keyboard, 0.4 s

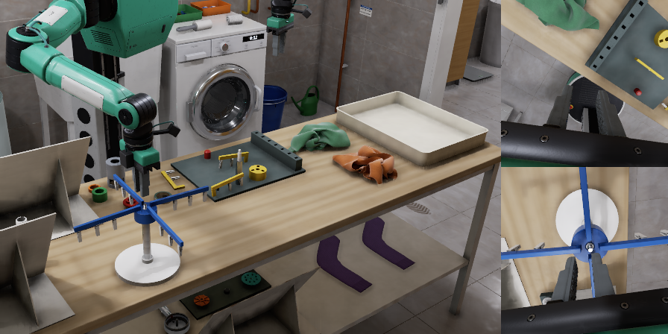R -236 785 1304, 1 100 0, 64 -1 -77, 19. L 125 658 2047, 0 100 0, -51 0 -86, 31. Base. Camera 1017, 2 48 88, 100 -4 0

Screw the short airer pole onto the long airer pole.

R> d49 r14 w87 q15 z23
